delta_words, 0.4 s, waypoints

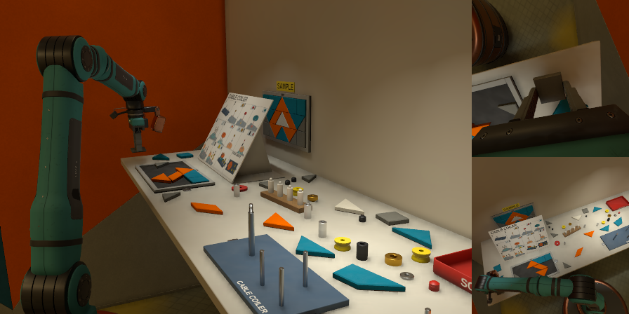R -401 325 1704, 0 100 0, -35 0 94, 50. Camera 389, -1 22 98, 100 3 0

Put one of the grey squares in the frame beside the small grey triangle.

R right 45 up 5 near 91 ccw 1 close 5
